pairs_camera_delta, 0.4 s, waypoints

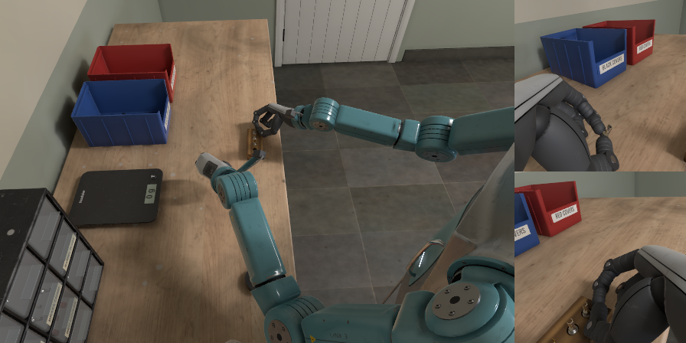R -3 -118 1100, -71 57 41, -27 -76 60, 0, tips 18 40 104, 23 50 106, 6 45 63. L -93 -12 963, 17 4 98, 89 42 -18, 0, tips 18 -35 106, 19 -55 108, 6 -44 69. Camera 809, -1 -62 -78

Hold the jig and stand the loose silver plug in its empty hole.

R: position x=+1 y=+2 z=+2 rotation rx=+0.0 ry=+0.1 rz=-0.1 thumb thumb_x=-1 thumb_y=+3 thumb_z=-2 index index_x=-1 index_y=-2 index_z=-2 middle middle_x=+0 middle_y=+0 middle_z=+1 | L: position x=+62 y=-62 z=+61 rotation rx=+19.6 ry=+4.5 rz=-17.1 thumb thumb_x=+0 thumb_y=-3 thumb_z=-1 index index_x=+0 index_y=+2 index_z=-1 middle middle_x=+0 middle_y=+0 middle_z=+0
